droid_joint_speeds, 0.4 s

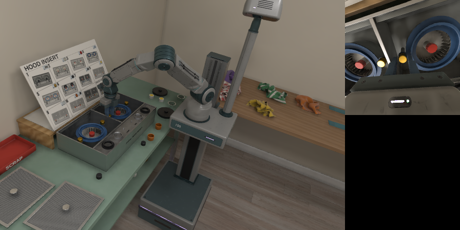R joints 26 48 -46 103 46 49 4, 324 -439 943, 1 0 -100, -99 15 -1, 30. Torso joints 592. Base. Camera 1362 277 1834, -79 -26 -56, -41 90 16

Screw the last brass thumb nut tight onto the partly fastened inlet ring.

[0.32, -0.19, 0.47, 0.02, -0.45, -0.22, -1.70, 0.73, 0.000, 0.000, 0.000, 0.000]
